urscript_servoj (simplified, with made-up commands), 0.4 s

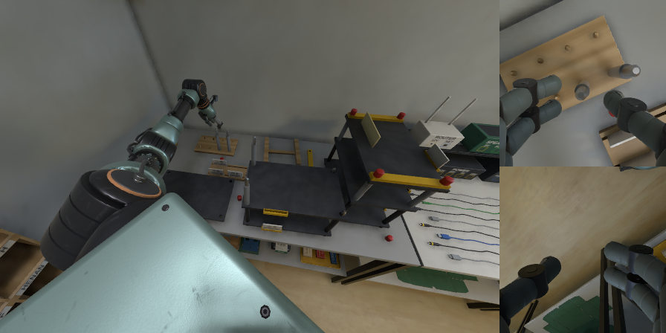R joints -40 12 130 0 -85 -70, 226 -301 812, 9 -15 -98, 21 97 -13, 36, tips 0 -27 145, 12 26 147, -12 26 147. L joints 33 51 58 46 -81 68, 560 658 997, 34 7 -94, 6 -100 -6, 35, tips 0 26 145, 12 -25 147, -12 -26 147. Torso joints 785. Base. Head 40 50. Camera 110 51 1542, 49 41 -77, 64 -77 0
right: servoj([-0.7022, 0.2161, 2.2732, 0.0050, -1.4858, -1.2183])
right: rq_move(182)
right: set_thumb([0.000, -0.027, 0.145])
right: set_index([0.012, 0.026, 0.147])
right: set_middle([-0.012, 0.026, 0.147])
left: servoj([0.5767, 0.8974, 1.0052, 0.8069, -1.4081, 1.1839])
left: rq_move(185)
left: set_thumb([0.000, 0.026, 0.145])
left: set_index([0.012, -0.025, 0.147])
left: set_middle([-0.012, -0.026, 0.147])
set_torso([0.785])
set_base([0.000, 0.000, 0.0000])
set_head([0.6979, 0.8736])

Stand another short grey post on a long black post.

right: servoj([-0.7014, 0.2153, 2.2728, 0.0047, -1.4864, -1.2189])
left: servoj([0.5564, 0.8677, 0.9587, 0.7944, -1.3449, 1.1603])
left: set_thumb([0.000, 0.027, 0.145])
left: set_index([0.012, -0.026, 0.147])
set_base([0.000, 0.000, 0.0002])
